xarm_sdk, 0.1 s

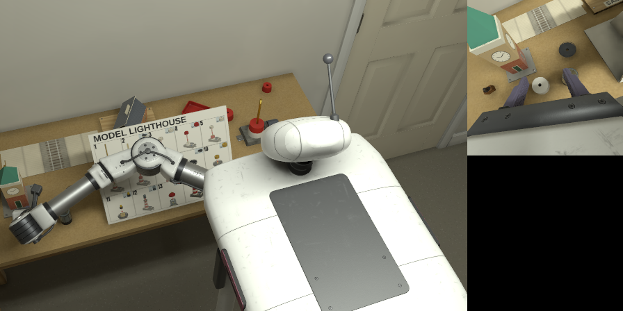R 533 588 96, 69 -14 -71, -18 -98 1, 69. Base. Camera -449 451 1548, 55 -26 -79, -33 -94 7
arm.set_servo_cartesian([532.7, 587.8, 95.6, 179.1, -45.1, -9.9])
arm.set_gripper_position(535)
base.move(0.0, 0.0, 0.0)

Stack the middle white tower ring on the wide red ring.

arm.set_servo_cartesian([531.9, 604.3, 64.9, 179.6, -44.9, -10.8])
base.move(-0.1, 0.0, 0.0)
